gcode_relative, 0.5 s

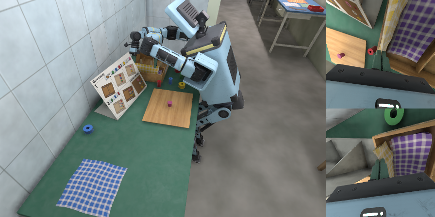R 614 59 132, -6 38 -92, 12 -91 -39, 2. L 437 34 131, -5 37 -93, 14 -92 -38, 2. Base. Camera -73 1254 912, 24 -69 -68, -93 -36 3

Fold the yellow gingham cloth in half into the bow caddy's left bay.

T1 G91 G1 X2.1 Y-17.5 Z-6.0 A0.0 B0.0 C0.0 S0.0
T2 G91 G1 X2.5 Y-17.5 Z-5.9 A0.0 B0.0 C0.0 S0.0
